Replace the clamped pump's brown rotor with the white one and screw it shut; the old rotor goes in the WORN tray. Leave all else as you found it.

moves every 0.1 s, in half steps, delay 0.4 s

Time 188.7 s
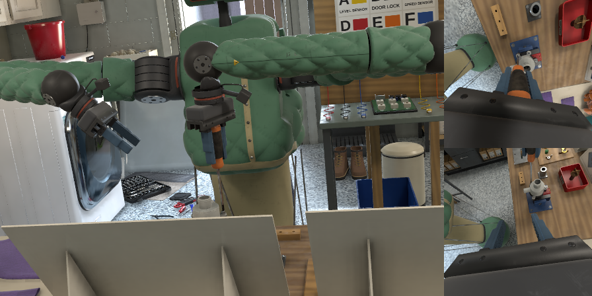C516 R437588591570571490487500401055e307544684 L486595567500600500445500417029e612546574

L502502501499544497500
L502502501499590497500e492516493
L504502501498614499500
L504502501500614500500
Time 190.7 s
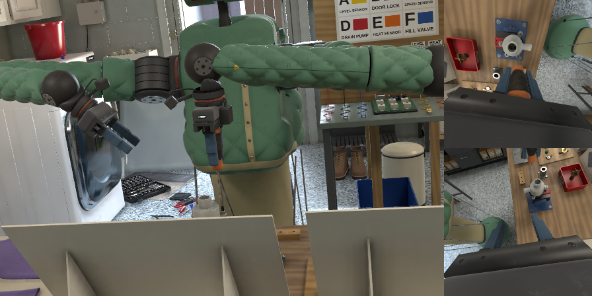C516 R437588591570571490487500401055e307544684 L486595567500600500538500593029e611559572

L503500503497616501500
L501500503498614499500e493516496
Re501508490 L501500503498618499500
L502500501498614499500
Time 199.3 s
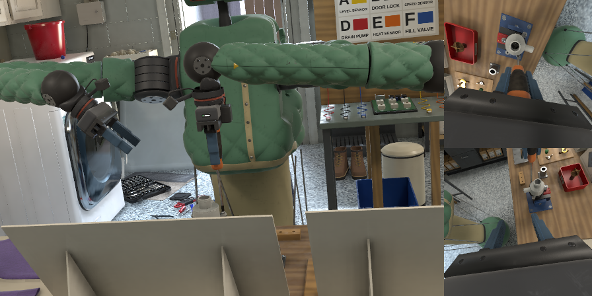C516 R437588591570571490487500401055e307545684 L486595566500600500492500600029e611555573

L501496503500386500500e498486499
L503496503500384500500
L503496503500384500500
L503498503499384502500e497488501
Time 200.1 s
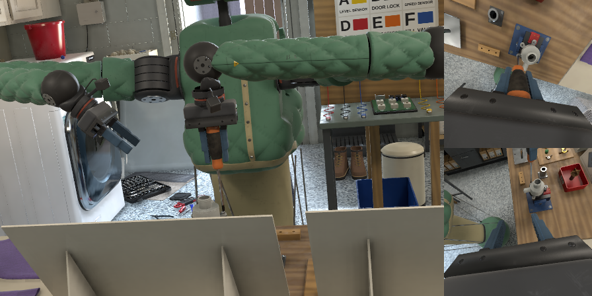C516 R437588591570571490487500401055e307545684 L486595567500600500400500498029e611549574

L502502501500512500500
L504506501500584500500
L504504501500614500500
L504502501498620499500e492524493
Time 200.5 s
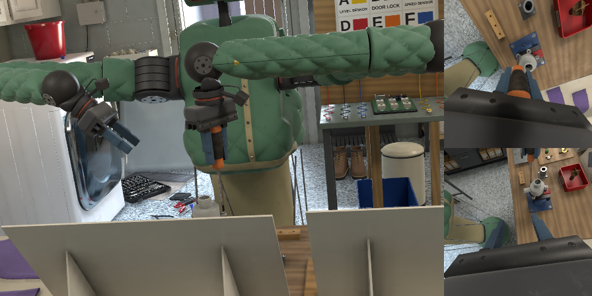C516 R437588591570571490487500401055e307545684 L486595567500600500433500426029e612545574

L504500501498618499500
L504500501498618499500
L502500501499618497500e490520493
L502500501499618497500
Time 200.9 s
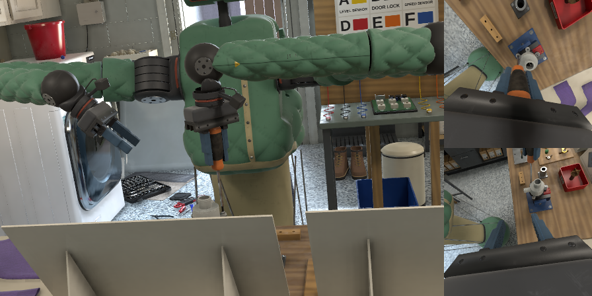C516 R437588591570571490487500401055e307545684 L486596567499600500410499455029e612548574

L502500501498618499500
L504500501498620499500e491520495
L504500501498620499500
L502500501498620499500
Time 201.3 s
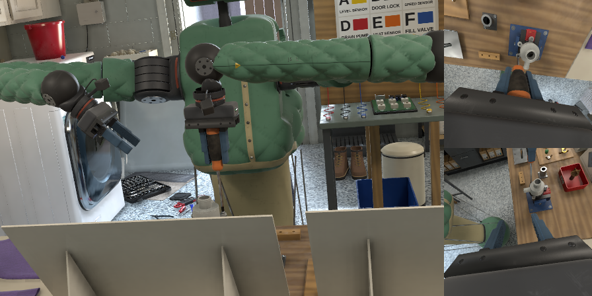C516 R437588591570571490487500401055e307545684 L486596567499600500407499536029e612551573

L502500501498620499500e487518494
L502500501498620499500
L502500501498620499500
L502500501498616499500e489520494
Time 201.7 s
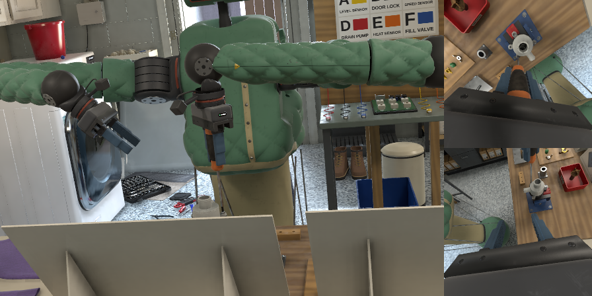C516 R437588591570571490487500401055e307546684 L486596567499600500463500593029e611554573

L502500501498618499500
L504500501498618499500e495518496
L503500503497618501500
L503500503498618499500e495516496
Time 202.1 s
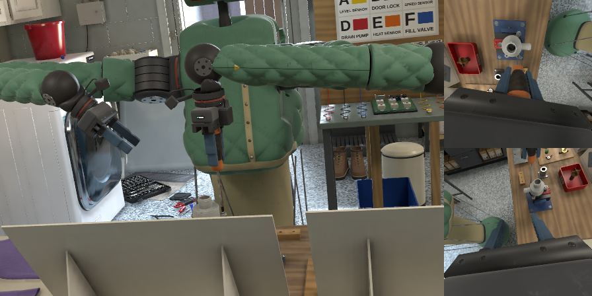C516 R437588591570571490487500401055e307545684 L486596567500600500545500589029e611558572

L501500503498598499500
L502500501498558499500
hold
hold
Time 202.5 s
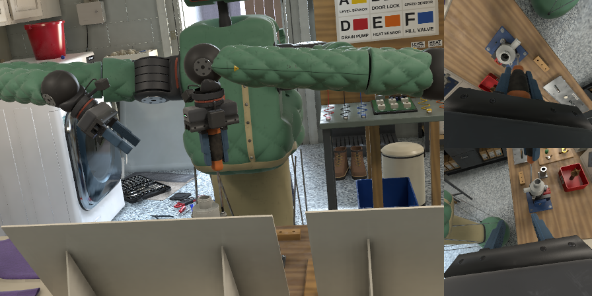C516 R437588591570571490487500401055e307545684 L486596567500600500596500527029e610561572

hold
L504500501498544499500
L504500501498578499500e492508498
L504500501498566499500
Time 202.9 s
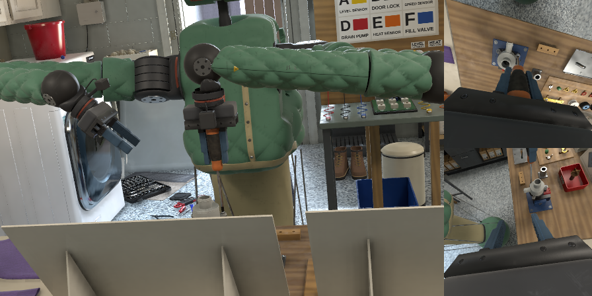C516 R437588591570571490487500401055e307545684 L486596567500600500599500483029e610562572

L504500501498530499500
hold
hold
L502492501498498499500
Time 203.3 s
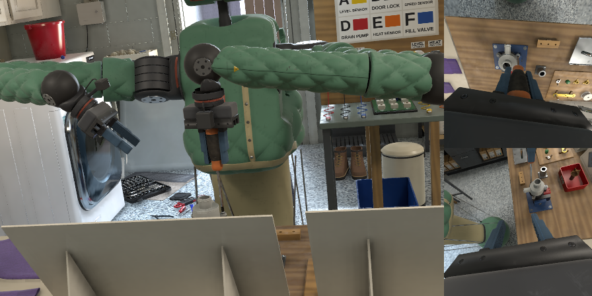C516 R437588591570571490487500401055e307545684 L486596567500600500591500458029e610562572

L504486501498486499500
L504480499500446500500
L508480496498404499500
L509488492500384500500e504486501
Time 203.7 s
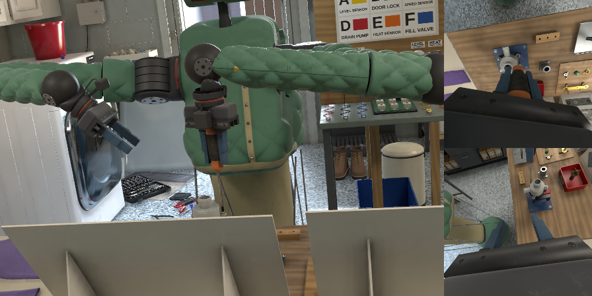C516 R437588591570571490487500401055e307546684 L486596567499600500585500448029e610563572

L511492487500380500500e506486502
L509492480500382500500e502488501
L503494476500380500500e496490499
L496494472500378500500e489486496
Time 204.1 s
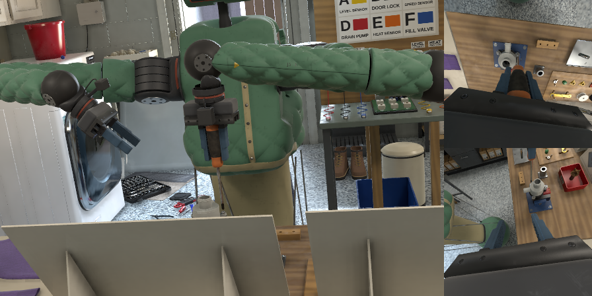C516 R437588591570571490487500401055e307546684 L486593566500600500598500480029e610561572

L493492470499380502500e485488495
L486494470499382502500e477486493
L482494471500380500500
L478494478500380500500
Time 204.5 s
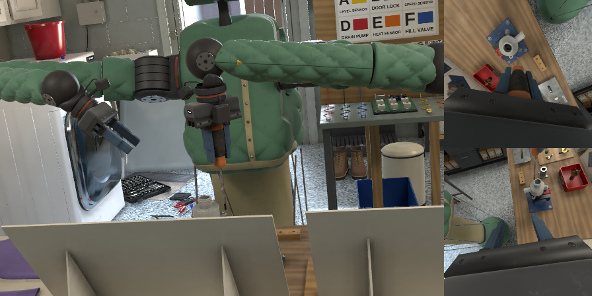C516 R437588591570571490487500401055e307545684 L487593562500600500579500561029e611557573

L476498484499380502500e468488490
L473498492499382502500
L474496496500384500500
L479498502500386500500
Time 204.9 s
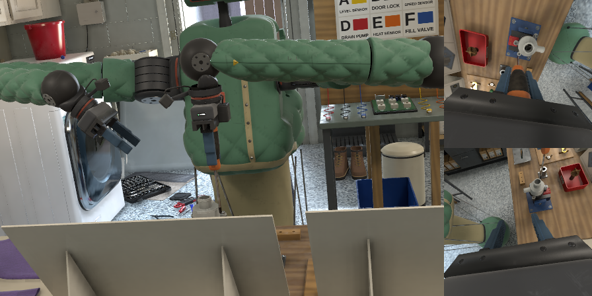C516 R437588591570571490487500401055e307546684 L484592555500600500507500600029e608553572

L482498505499384502500e477488493
L490498505499388502500e482482496
L494496506499388502500e486484498
L498502506500420500500e489500496
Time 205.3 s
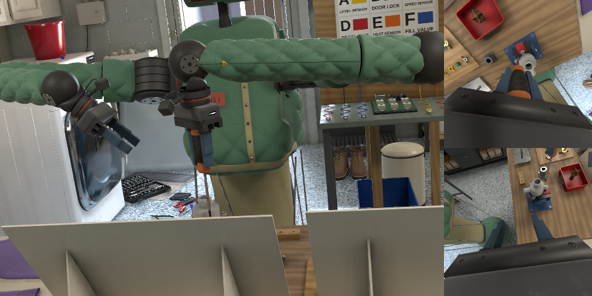C516 R437588591570571490487500401055e307546684 L479592553500600500431500572029e603550570

L501502504500462500500
L503508503
L503508503
L501506503
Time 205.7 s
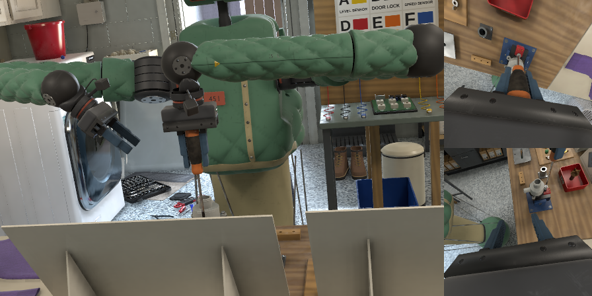C516 R437588591570571490487500401055e307545684 L475592553500600500400500499029e601546570

L501506503
L502504501500532500500
L504502501500576500500e493516496
L504502501500606500500
